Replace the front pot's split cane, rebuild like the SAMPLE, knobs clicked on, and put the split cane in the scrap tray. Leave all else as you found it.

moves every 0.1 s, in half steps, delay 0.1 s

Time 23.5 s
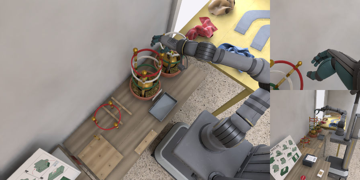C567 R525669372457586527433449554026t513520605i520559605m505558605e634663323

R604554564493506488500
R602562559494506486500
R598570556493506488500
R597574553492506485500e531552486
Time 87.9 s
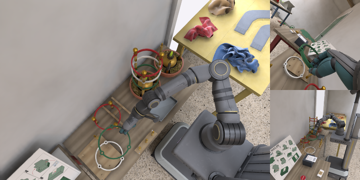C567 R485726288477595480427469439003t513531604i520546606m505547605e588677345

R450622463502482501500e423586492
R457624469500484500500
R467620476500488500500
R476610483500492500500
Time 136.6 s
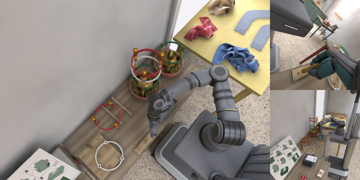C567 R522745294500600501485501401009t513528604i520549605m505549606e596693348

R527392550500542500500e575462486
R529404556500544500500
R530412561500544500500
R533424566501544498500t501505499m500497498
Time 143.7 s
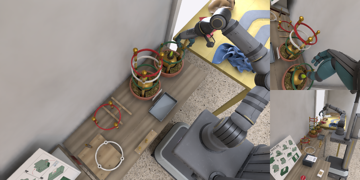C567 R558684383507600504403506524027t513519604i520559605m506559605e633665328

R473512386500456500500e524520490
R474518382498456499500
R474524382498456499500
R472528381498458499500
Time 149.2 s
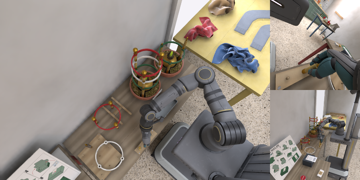C567 R513759283500600500488500401009t513527605i520549605m506549605e579694346

hold
Rt500505499
hold
hold
R500482500
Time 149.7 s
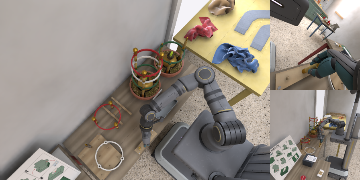C567 R513759282500600500488500401009t513528605i520550605m506549606e579694346

R499464502t501506498
R503436505500504500500m499496498e519476506
R508416509499510502500e528470504
R518396518499522502500e551454504
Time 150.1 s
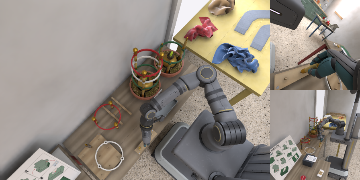C567 R513752283500600501487500401009t514528605i520550605m505549606e580692346

R527388529501530502500t500507498e574448505
R533384539502538501500
R537388546502540501500
R541396553502542501500
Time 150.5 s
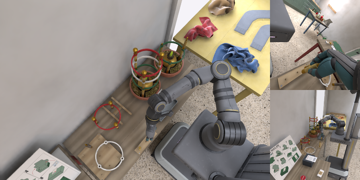C567 R517732288498600502469501405008t514528604i520550605m505549606e592683347

R543402558502542501500
R546412563500544500500e601476473
R548422570500544500500e599486468
R550432577500544500500e596494463
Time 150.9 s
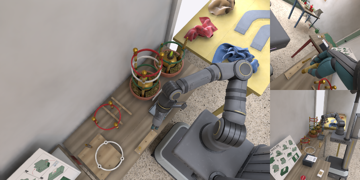C567 R524716298498600503445501416008t514528604i520550605m505549606e609676344

R553442582502544501500e589498459
R554454587501544498500
R554464593501544498500t499507498
R555472597501544498500
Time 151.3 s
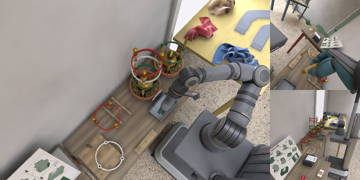C567 R534706313499600504425502434008t514528604i520550605m505549606e626676337

R554478601502544501500
R551486602502544501500
R548490606500544500500
R546496607501544498500
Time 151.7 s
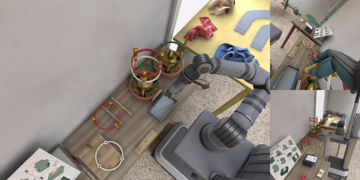C567 R543702330499600504410501457008t513528604i520550605m505549606e638677329

R543500608501544498500e524500474
R539504609501544498500e516498482
R535506610500544500500e510496488
R530510611500544500500e502490494
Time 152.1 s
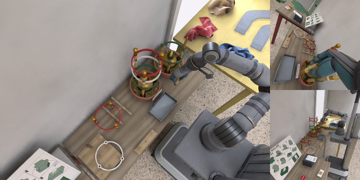C567 R550702349501600504402502482008t513528604i520550605m505549606e643677324

R524510609500544500500e496488501
R516512609500546500500e488486507
R509512607500546500500e479482515
R500512606500546500500e474480519
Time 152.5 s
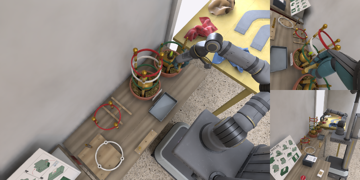C567 R555704369502600502400502509008t513528604i520550605m505549606e643675324

R493510604502544501500e465480527
R485510602502544501500
R479510600502544501500
R473510599500546500500
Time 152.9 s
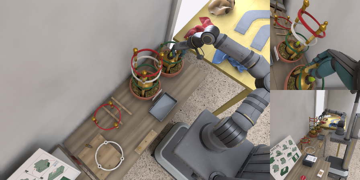C567 R554706387502600501407502535008t513528604i520550605m505549606e637672328

R467510599501546502500
R461510597501546502500e433488539
R458512594501546502500e426494539
R453512589501544502500e422498538
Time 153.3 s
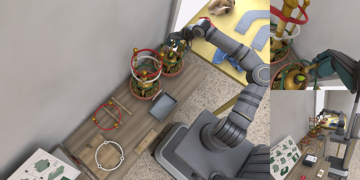C567 R548708404501600500420501560008t513528604i520550605m505549606e627669334

R454512580501540502500e422500533
R458512565501532502500e430504527
R465512548502524501500e442506521
R477510529502514501500
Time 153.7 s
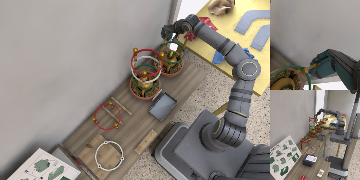C567 R541711417500600499436501576008t513528604i520550605m505549606e613669340

Rt499506498m500495498
hold
hold
R496500501504500499500
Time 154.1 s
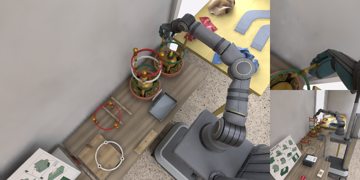C567 R539712420500600499439500579009t513528604i520550605m505549606e609670342

R494504500
R496508501
R496512501502500501500
R498518499
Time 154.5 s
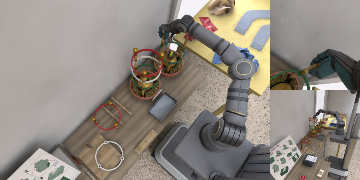C567 R539713420500600501439499579009t512528604i520550605m505549606e609669342

R500520500
R500522500
R500520500
R500514500
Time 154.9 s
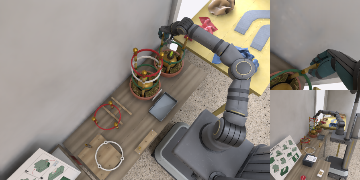C567 R539716420500600502439499579009t512528604i520550605m505549606e609670342

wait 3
Rt500503499m500498499
R500498500t500501500i500501500m500499500
Rt500499500m500501500
Rt500498500i500502500m500502500
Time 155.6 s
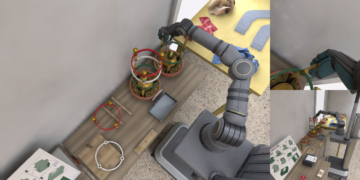C567 R539717420500600502439498579009t513527604i520549605m505549606e610671342

Rt500498500i500503500m500503500
R500496500t500497500i500503500m500503500
R498484499t500493500i500508500m500509500
R498466499t500494500
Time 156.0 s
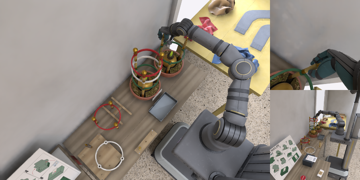C567 R539717420500600502439499579014t512525604i520552605m505552606e610671342

R495442494500496500500
R492422485500494500500e494478492
R484402468500488500500e497472489
R478392454500482500500
